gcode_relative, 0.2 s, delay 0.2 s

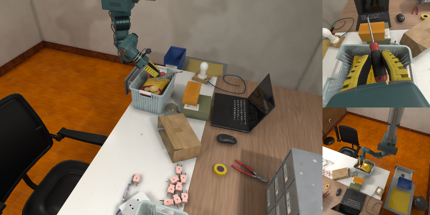R 312 -333 665, 78 0 -62, 8 -99 10, 28. Base. Camera 509 -1511 1439, -10 75 -66, 98 17 4

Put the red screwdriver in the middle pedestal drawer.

G91 G1 X22.4 Y42.9 Z-0.6 A0.2 B-0.3 C4.4 S17.2
